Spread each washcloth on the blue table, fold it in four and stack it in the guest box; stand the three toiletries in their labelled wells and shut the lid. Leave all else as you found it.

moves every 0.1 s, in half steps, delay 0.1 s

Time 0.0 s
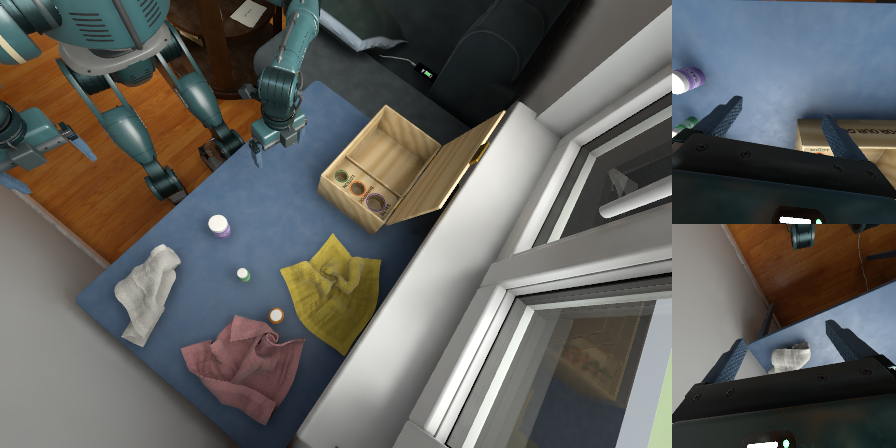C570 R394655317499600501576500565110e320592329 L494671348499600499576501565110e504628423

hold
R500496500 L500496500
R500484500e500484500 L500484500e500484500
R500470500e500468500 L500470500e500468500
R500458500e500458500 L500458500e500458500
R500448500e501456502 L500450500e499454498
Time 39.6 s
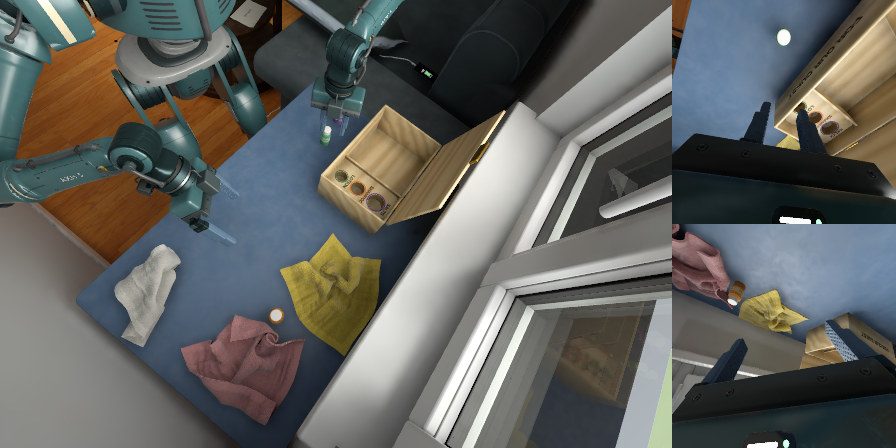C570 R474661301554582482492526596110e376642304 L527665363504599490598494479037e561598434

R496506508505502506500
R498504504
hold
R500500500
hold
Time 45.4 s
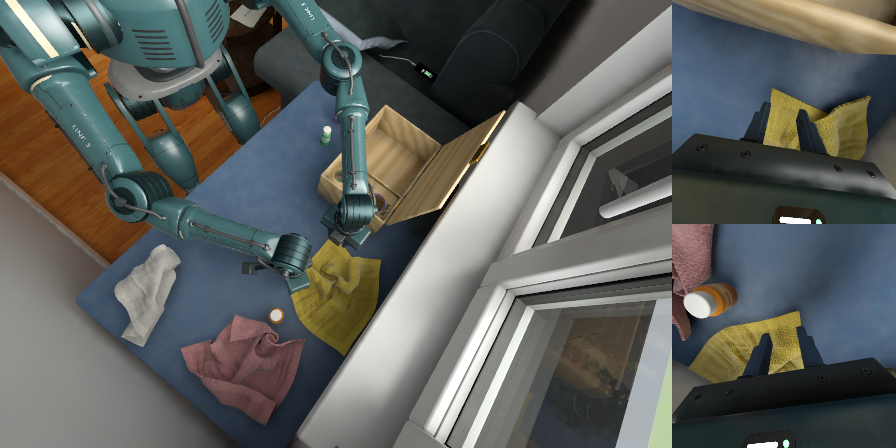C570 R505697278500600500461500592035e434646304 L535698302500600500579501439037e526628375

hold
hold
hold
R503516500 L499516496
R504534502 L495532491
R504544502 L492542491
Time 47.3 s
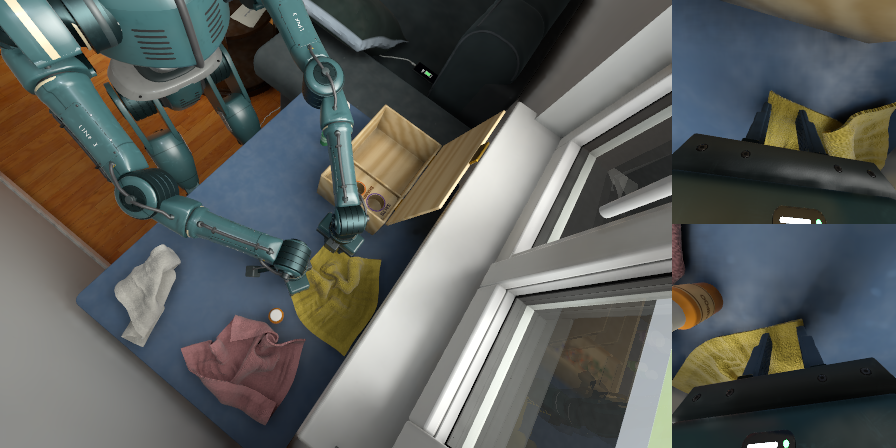C570 R505709279500600500461500592035e436649307 L534708300500600500580500439034e517635371

R500506500
hold
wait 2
R500502500
R500504500 L500504500500500500500
hold
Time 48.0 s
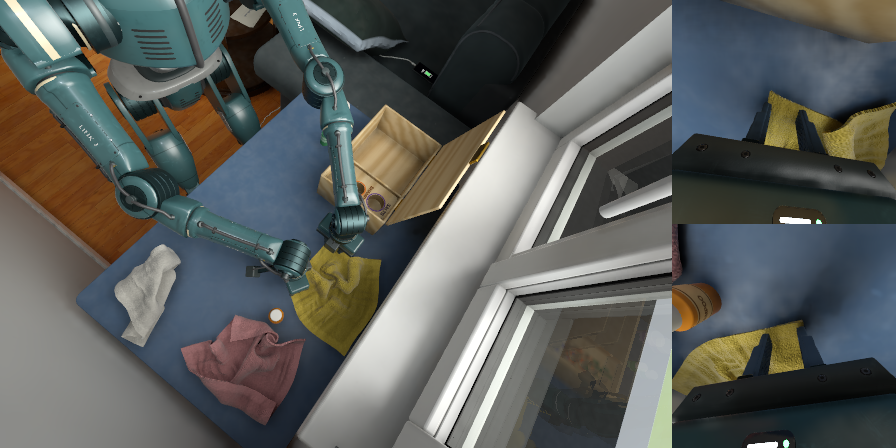C570 R505710279500600500461500592035e436650307 L534708300500600500580500439034e517635371

R502504499
hold
R500502500
hold
hold
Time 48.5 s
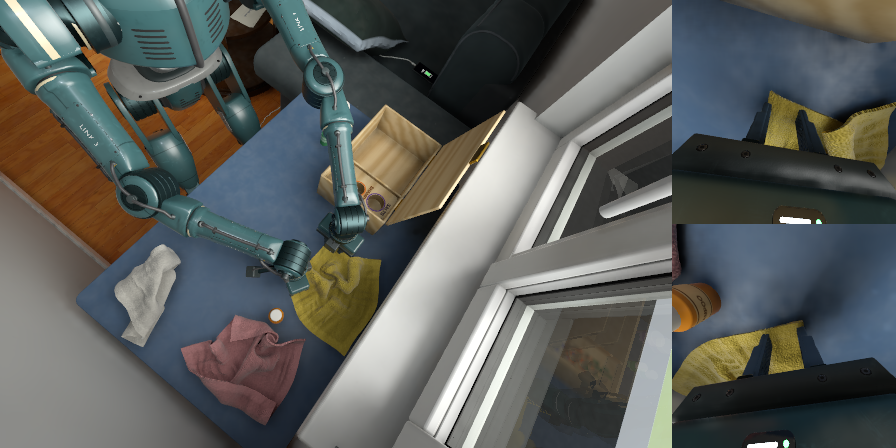C570 R505710279500600500461500592035e436650307 L534708300500600500580500439034e517635371

R500502500501500502492 L498504501500500500494
hold
R500502500500500500500
hold
R502502499500500500503
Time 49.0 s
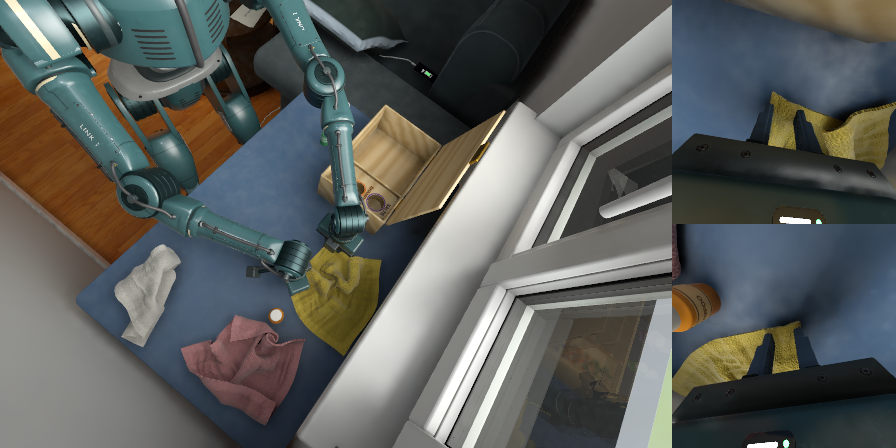C570 R505710279500600500461500592027e436649307 L534708300500600500580500439028e518635371

hold
R500502500500500500492 L500504500500500500495
hold
hold
hold
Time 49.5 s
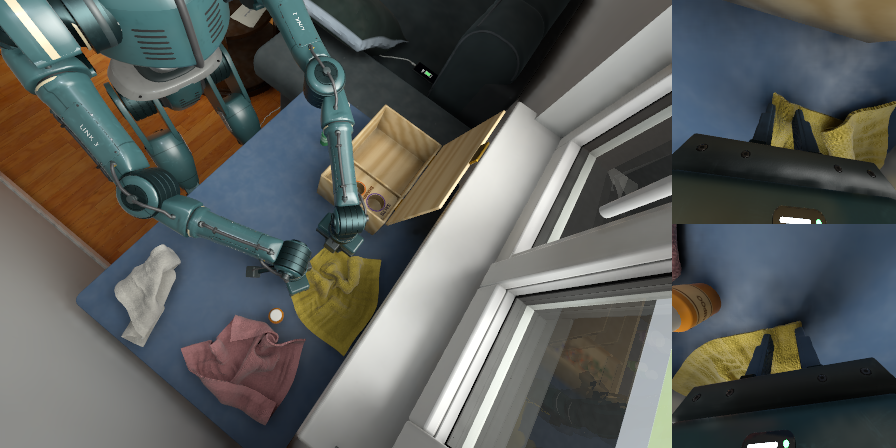C570 R505710279500600500461500592030e436649307 L534708300501600500580499439023e518635371

hold
R500502500500500500503
R500502500500500500497 L500504503501500502495
hold
hold
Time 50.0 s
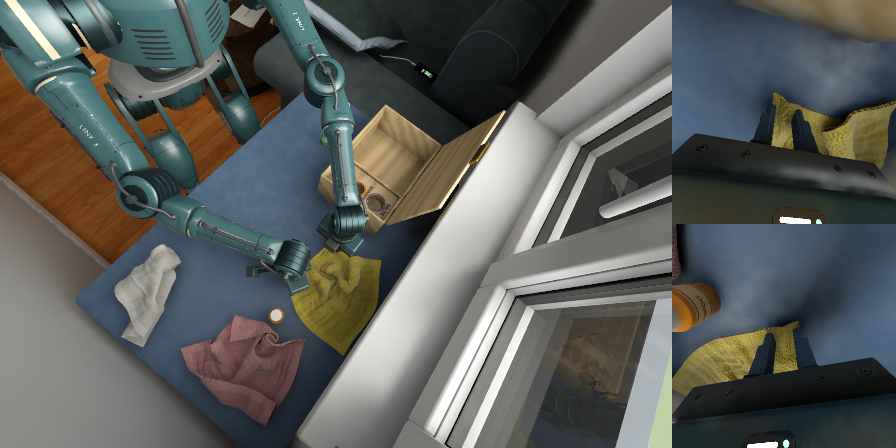C570 R505710279500600500461500592020e436649307 L534708300500600500580500439019e518635371

L500504500
R502502499500500500493 L500504500500500500494
hold
hold
R500502500
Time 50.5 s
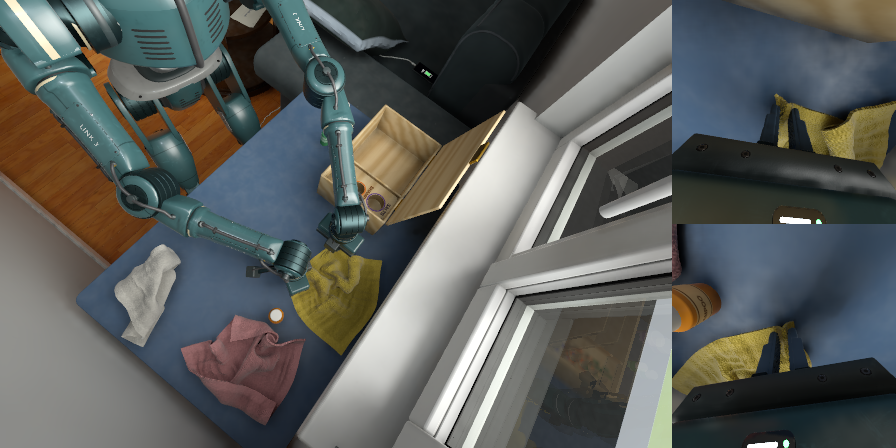C570 R505710279500600500461500592012e436649307 L534708300500600500580500439013e518635371

R500502500500500500497 L498504501500500500496
hold
hold
hold
R500502500500500500497 L500504503501500502497
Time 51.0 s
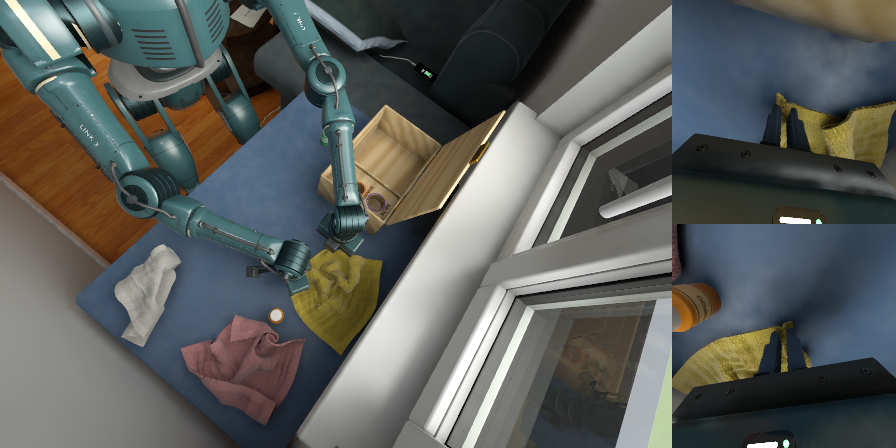C570 R505710279500600500461500592009e436649307 L534708300500600499580499439009e518635372

hold
hold
hold
hold
R500502500500500500490 L498504501502500499490
hold
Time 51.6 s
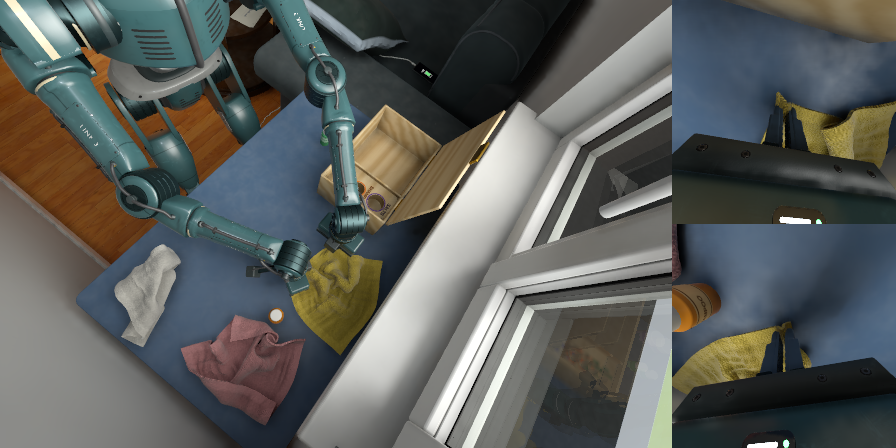C570 R505710279500600500461500592004e436649307 L534708300500600500580500439004e518635371

hold
L500504500501500502500
hold
hold
hold
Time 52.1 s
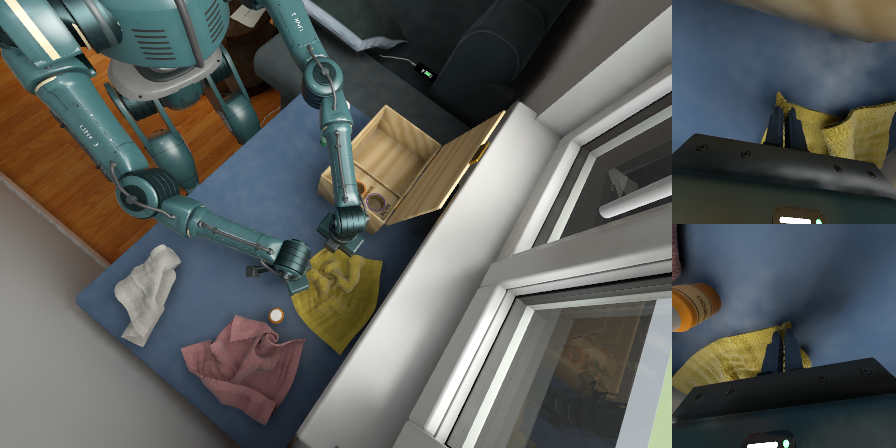C570 R505710279500600500461500592004e436650307 L534708300500600500580500439004e517635371

R502490496500496500500 L500492503499500498500
R504474492499490498500 L501478504e535476518
R503458487497486497500 L502464506497500497500e539466520
R502448486496484495500 L501456507497500497500e538464521
R500444487496482495500 L501450507496500495500
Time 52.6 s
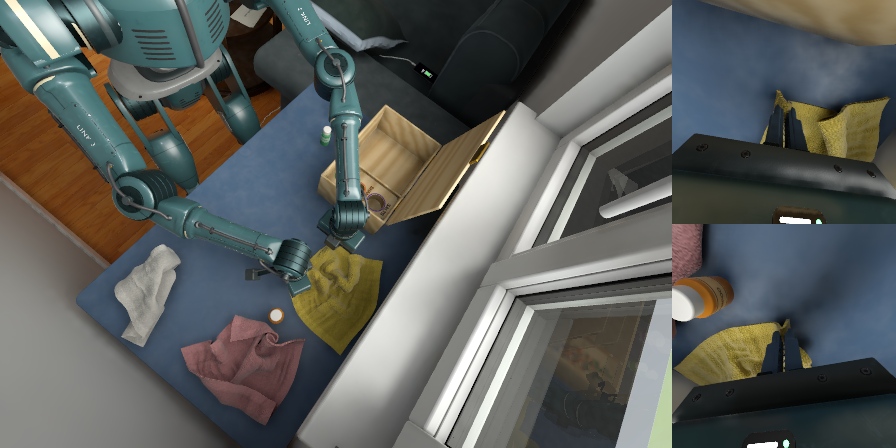C570 R506702276503600498453503588004e435647305 L534701301502600498579497439004e525629375

R498446488495482497500 L502450509496498495500
R494444487493482495500 L500448510496498495500
R493444488492480493500 L500448513495500494500
R489444486491478492500 L501444517494500492500
R487442484488476492500 L500442523492500491500
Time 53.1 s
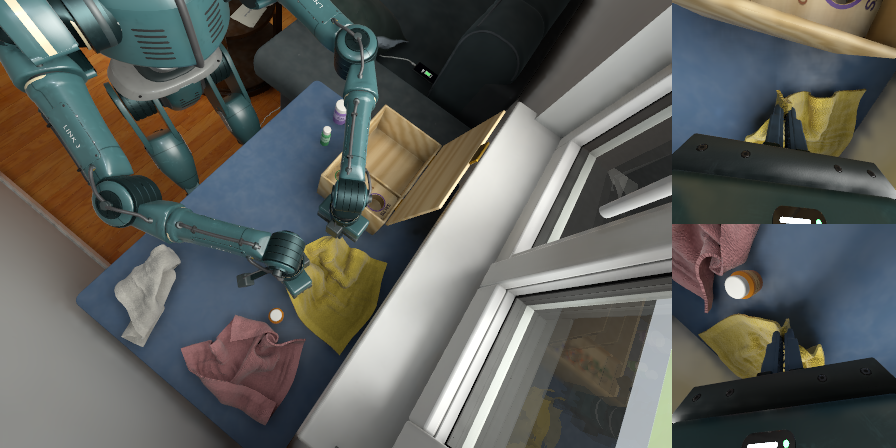C570 R504687273509599493438511578004e429644299 L534687304508599494579490440004e534619382

R486440486488476492500 L499440524491500489500e532452536
R484440487490478490500 L498440522491500489500e526450536
R486440488491480492500 L496440521493500488500
R487442493491482492500 L492440519493500488500
R487440497491488492500 L490438516491500489500
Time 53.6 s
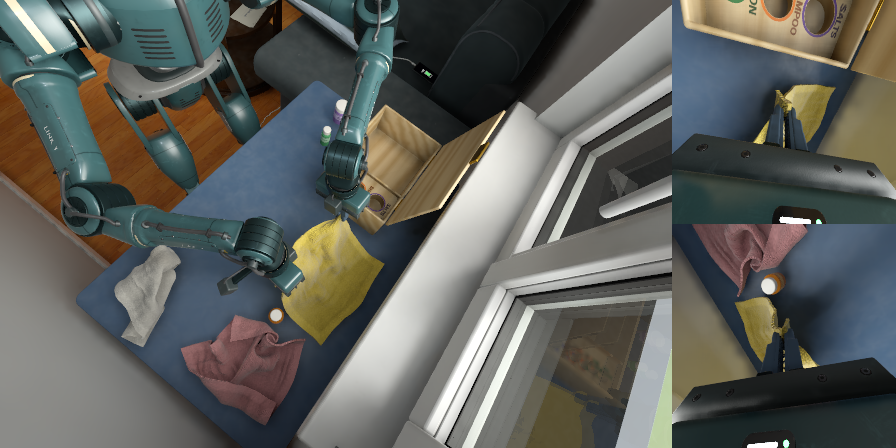C570 R501671270519597486426523563004e421640294 L533671310518597486577477441004e541607391

R484434500490494490500 L487434516491500489500
R483430504490496488500 L484432515491500489500
R479432506491498489500e471480483 L483432517493500488500e501454520
R479436509492498491500 L484434515494500489500e497454518
R479438509492498491500 L484438515492500491500
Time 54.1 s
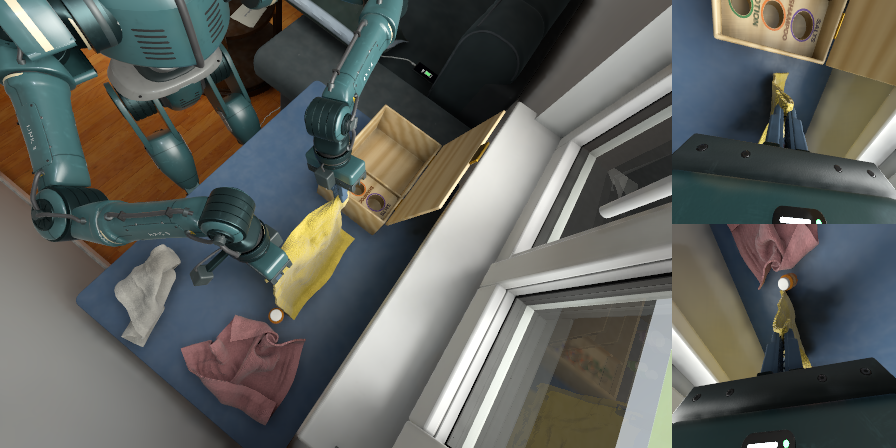C570 R496653271528593478426536558004e414635290 L529653315528594479574465443004e542596396

R483448508492498491500 L487448513492500491500
R488460504492498493500 L492460509492500491500
R494480502 L495478504
R498494501499500498500
R500500500
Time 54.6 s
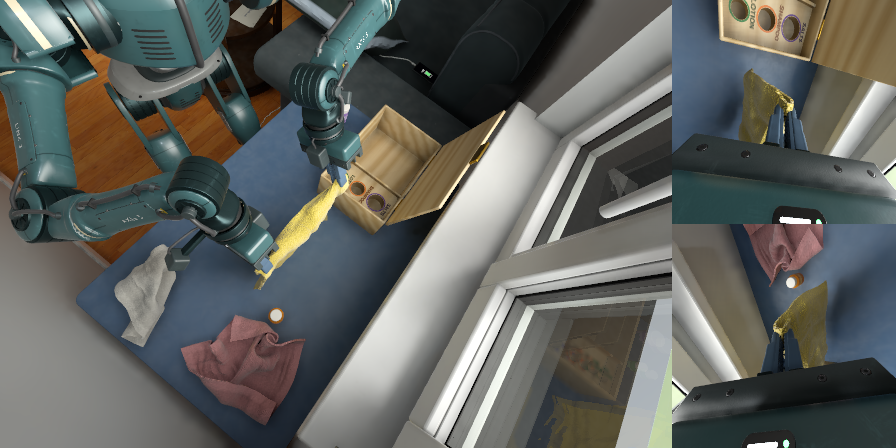C570 R493644272533591475428542555004e411633288 L527644317533591474572458445004e542591399

hold
hold
L500500500
hold
hold
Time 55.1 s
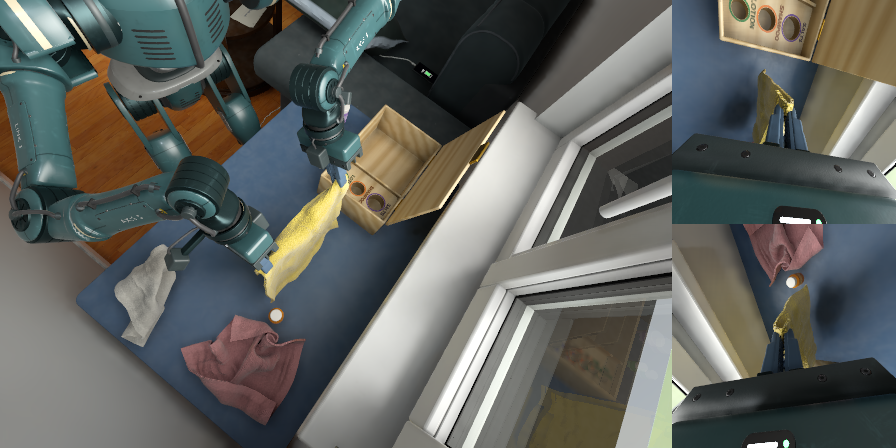C570 R493644272533591475428542555004e411633288 L527644317533591474572458445004e542591399

hold
hold
hold
hold
hold
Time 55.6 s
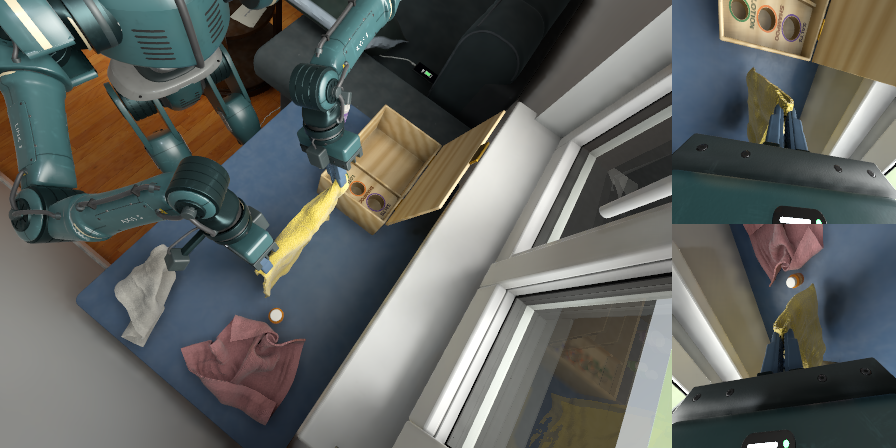C570 R493644272533591475428542555004e411633288 L527644317533591474572458445004e542591399

hold
hold
hold
hold
hold
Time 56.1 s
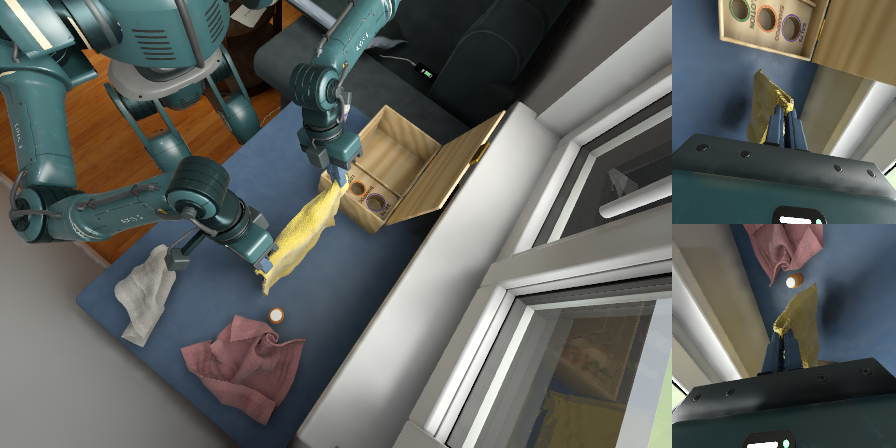C570 R493644272533591475428542555004e411633288 L527644317533591474572458445004e542591399

hold
hold
hold
hold
hold
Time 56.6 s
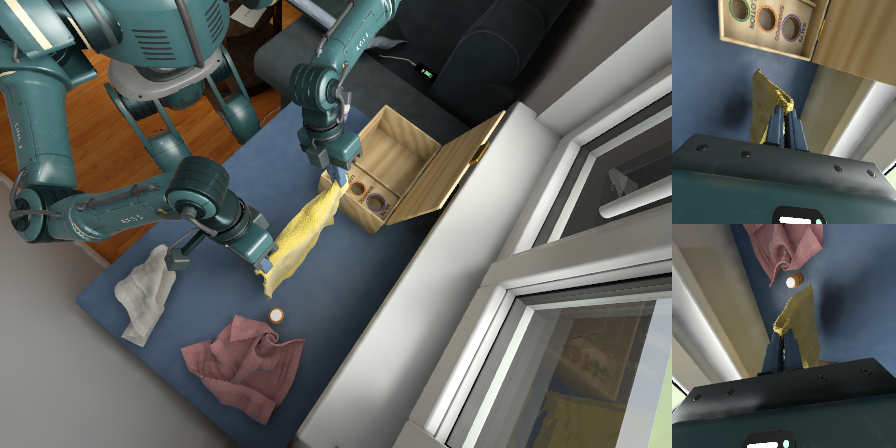C570 R493644272533591475428542555004e411633288 L527644317533591474572458445004e542591399

hold
hold
hold
hold
hold
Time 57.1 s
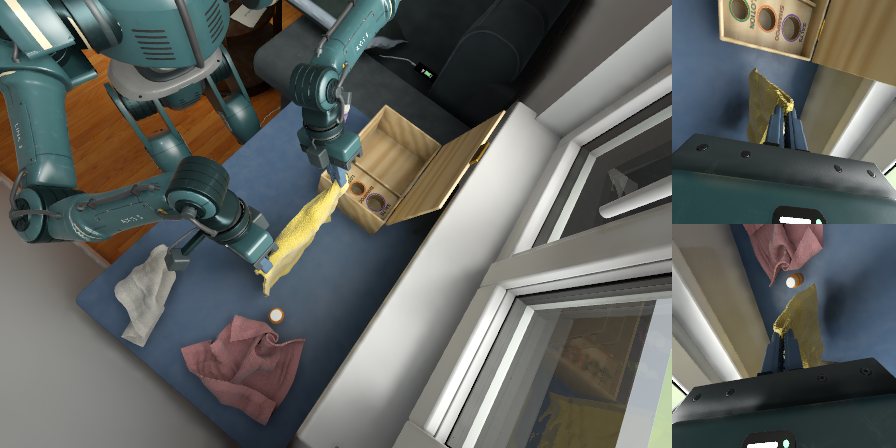C570 R493644272533591475428542555004e411633288 L527644317533591474572458445004e542591399

hold
hold
hold
hold
hold
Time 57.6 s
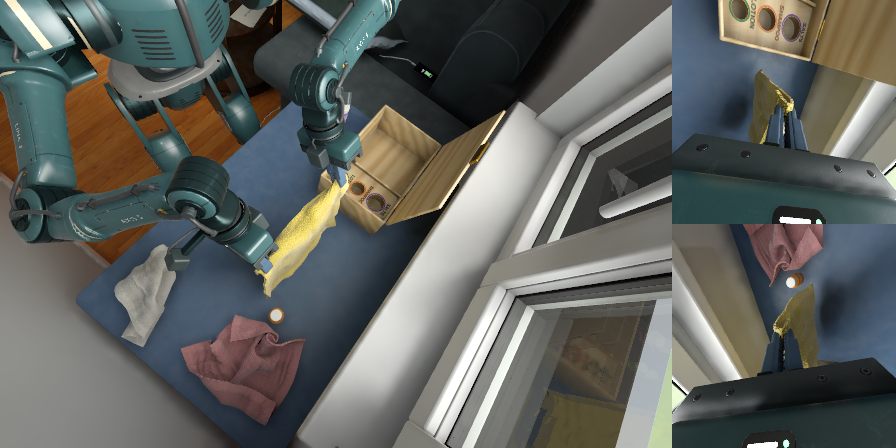C570 R493644272533591475428542555004e411633288 L527644317533591474572458445004e542591399

R496508498 L494508499
R489516496 L487516497
R483524495 L483524495
R481530495 L481526495
R479534499 L482532499
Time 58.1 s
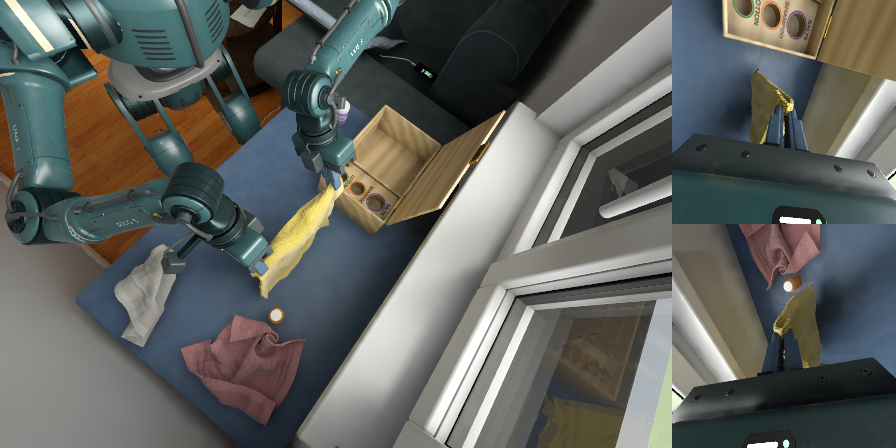C570 R490649271533591474428542555004e407637288 L524649316533591474572458445004e541593397

R480536504 L480534504
R479538512 L476536512e498508491
R475542517501500502500 L474540519e499510493
R468546524503500503500 L468546524501500502500e502512496
R461552529503500503500 L461550529504500505500e501514494
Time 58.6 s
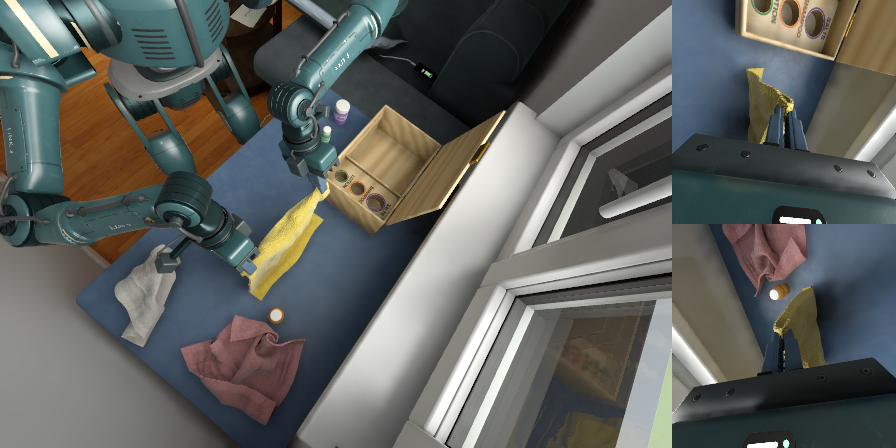C570 R483660275532591475427541555004e398643289 L517659320533591475572459445004e541596395

R455554534504500505500 L455554534505500506500
R452556536505500506500 L452556536505500506500
R452556536505500506500 L450556537505500506500
R450556537505500506500 L449554539505500506500
R452552536506498508500 L450552537505500506500
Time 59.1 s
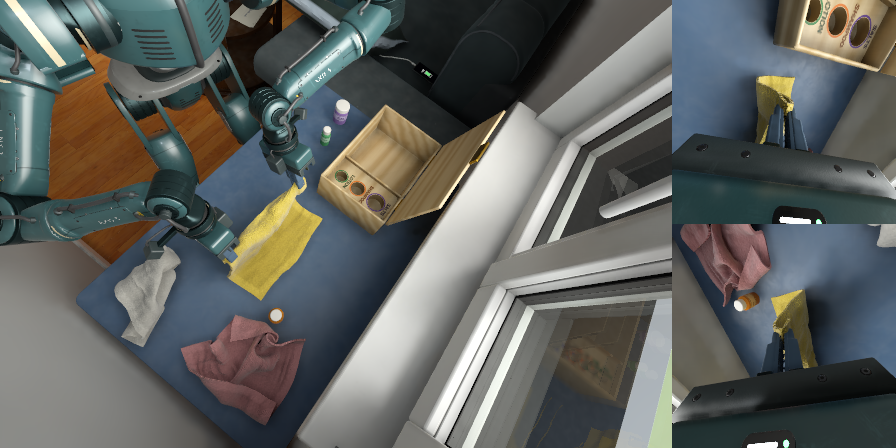C570 R470675285528594479426535557004e385650292 L504674329528594479575465443004e541602392

R454550535506498508500 L454550535506500508500
R455548534506500508500 L455548534508500509500
R457546532508500509500 L457546532506500508500e494522487
R457546532508500509500 L457544532506500511500
R457546532508500509500 L455544534507500512500
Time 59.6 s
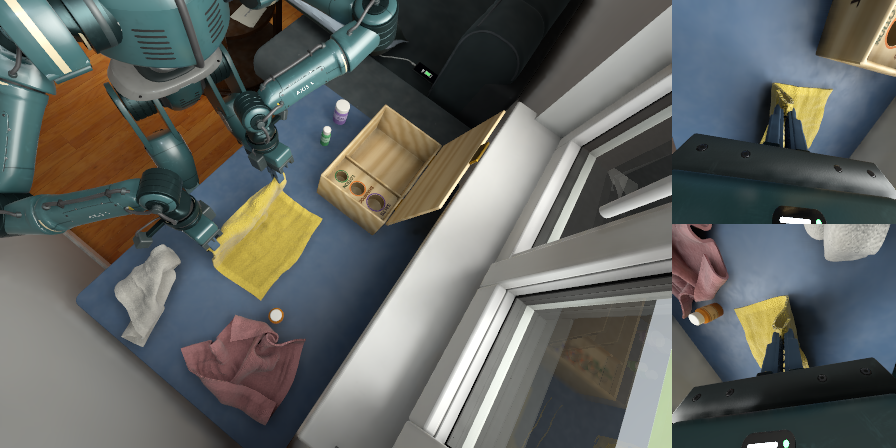C570 R458687294521596484423526559004e374653295 L492687339521597484577474442004e540610388

R456544535507500512500 L456544535509500511500
R457542532508500514500 L458542534509500511500
R458540531510500512500 L458540531509500511500
R460538530509500511500 L460536530509500511500
R463534527509500511500 L461532529507500512500
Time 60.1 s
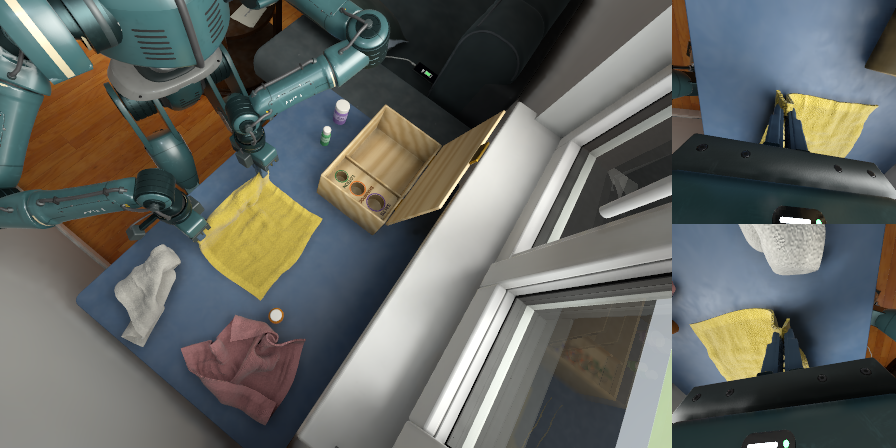C570 R447699302511599492421514560004e367655298 L481698347511599492579486440004e538619385

R466530525508500509500 L464530526506500511500
R469526525506500508500 L470526524506500508500e491518492
R470524524506500508500 L470524524506500508500
R472522520506500508500 L471520521506500508500
R475520517506500508500 L474520519506502508500
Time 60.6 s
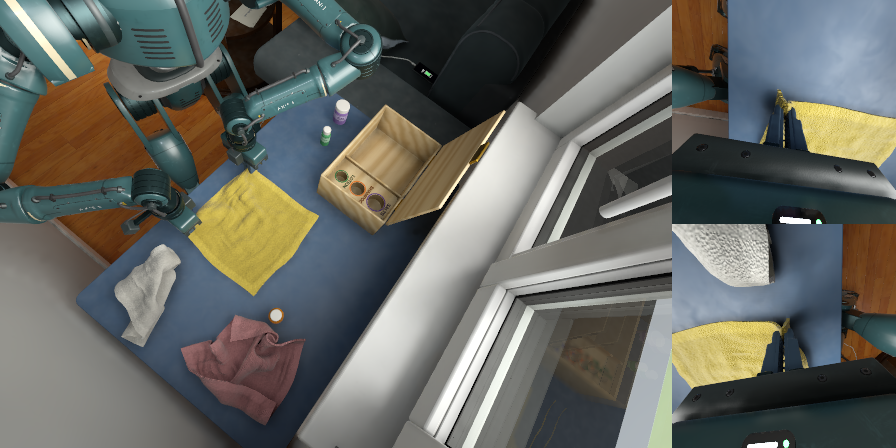C570 R438705309504600498421505561004e362654301 L472705354503600497580496440004e536625384

R480516516505500506500 L478516515505500506500
R483512514502500506500 L483512514504500505500
R489508506501500504500 L491506508503500503500
hold
hold
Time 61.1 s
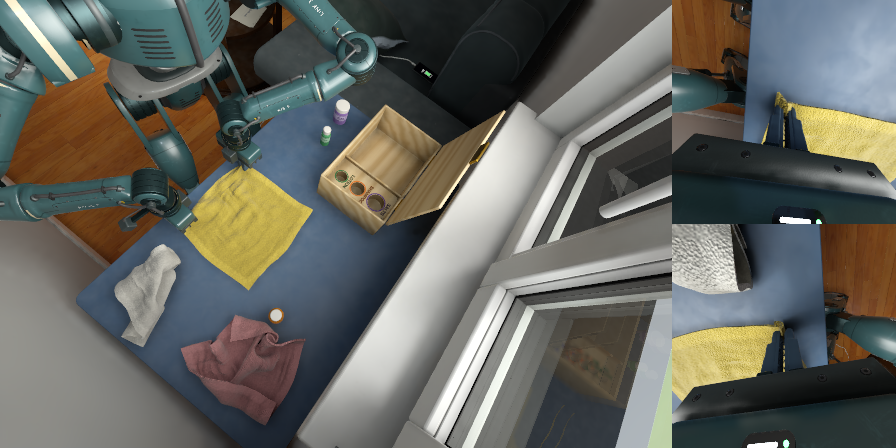C570 R435708311500600500420500561004e361655301 L469708356500600500580500439004e535628383

R498504501501500502500
R498504501501500502510 L500500500500500500510
R497502503500500500507 L497500503500500500507
R493502503500500500515 L494500505500500500514
R489500506 L492498506
R491498508500500500517 L491498508500500500517
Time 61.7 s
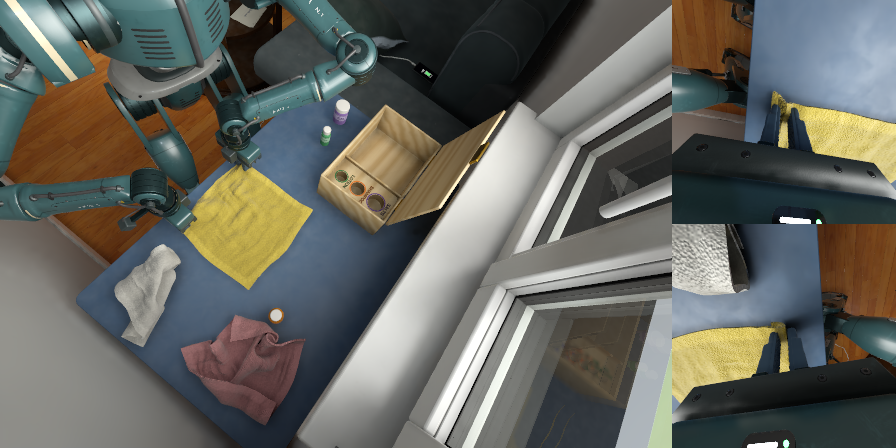C570 R434708312500600500420500561021e359654302 L468708357500600500580500440021e534628383

R491498508 L488498507
R491498508500500500513 L488498507500500500514
R492498506 L492498506
R495496504 L495496504
R498486501500500500496 L498488501500500500496
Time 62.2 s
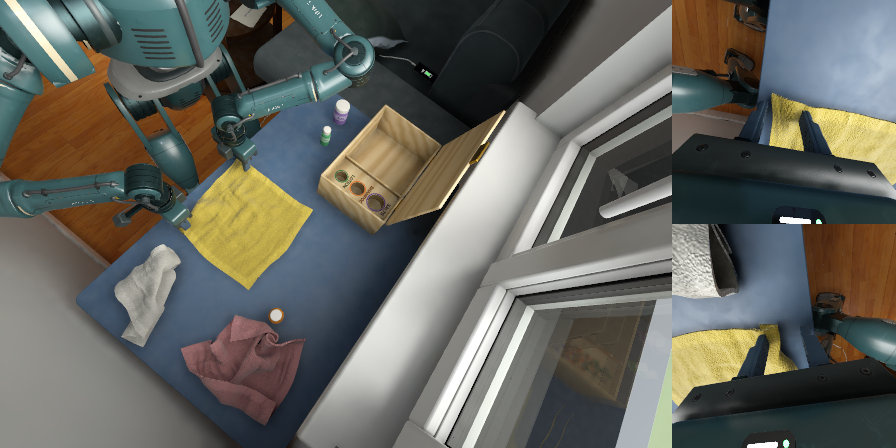C570 R432708314500600500420500561045e357653302 L466707359500600500580500439045e533628382

R500474500500500500492 L502476499500500500491
R503462497 L505464496
R505454496500500500495 L505456496500500500496
R505456496 L505456496
R503464497 L503464497
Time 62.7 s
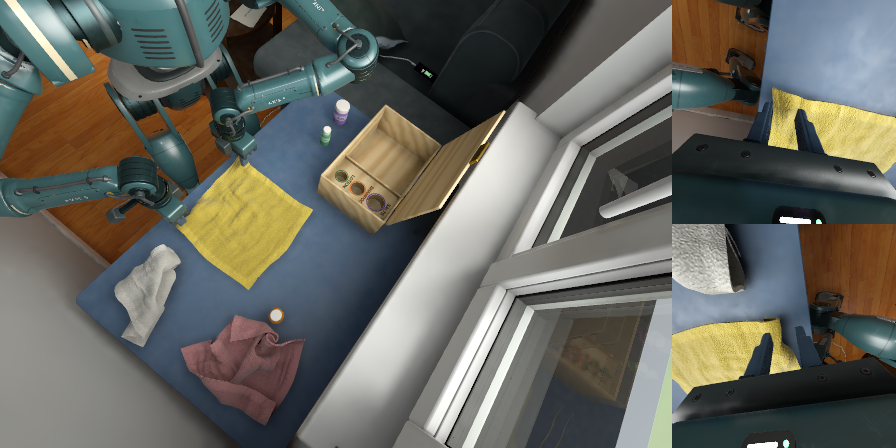C570 R432699314500600500420500561032e359650300 L466698359500600500580500439032e535623383

R502480499 L503480497
R500492500
hold
hold
R517500486 L514500489
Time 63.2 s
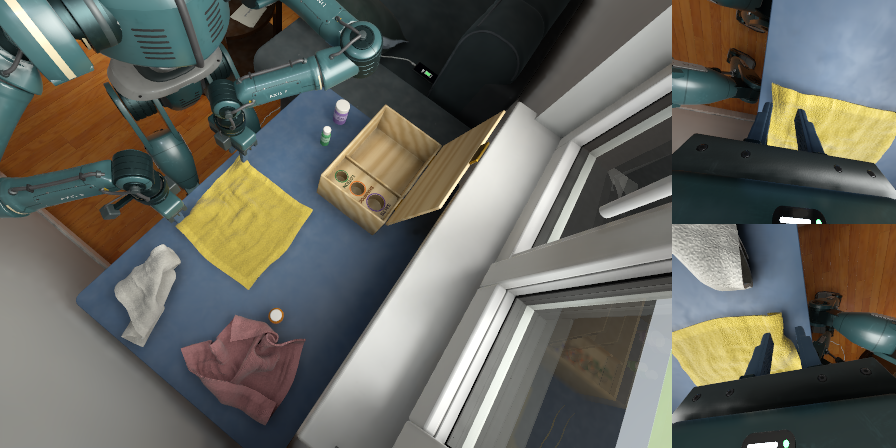C570 R432695313500600500420500561032e359650299 L467695358500600500580500439032e535621383

R534500472 L532500476e514488514
R548500461 L548502464e519488521
R558502454 L556502458e518494522
R566500444 L564500451e519494523
R570500441 L571502448e519492523
